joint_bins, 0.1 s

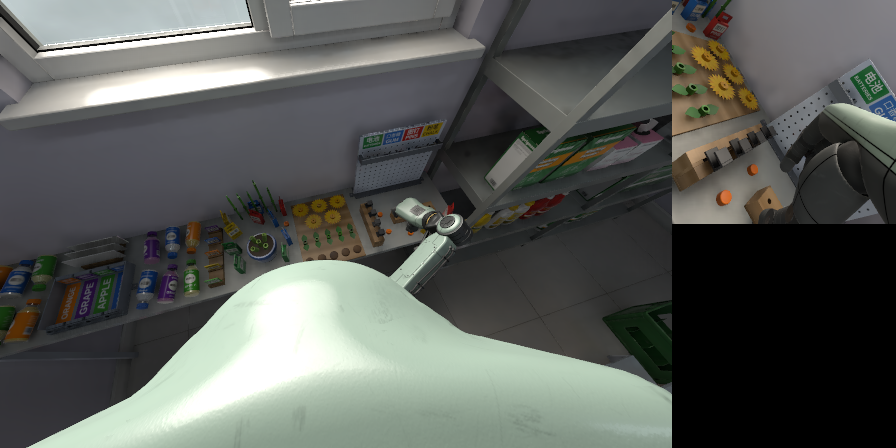R joints 55 12 103 44 -92 -78, 493 -322 984, 26 -14 -95, 86 49 17, 31, tips 20 20 149, 20 88 150, 8 53 89, -13 48 80. Torso joints 756. Base. Camera 96 -10 1719, 50 -7 -87, -14 -99 0

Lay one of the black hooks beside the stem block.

128 127 127 134 127 114 57 128 124 127 128 127 127 128 128 128 128 128 128 128 128 128 128
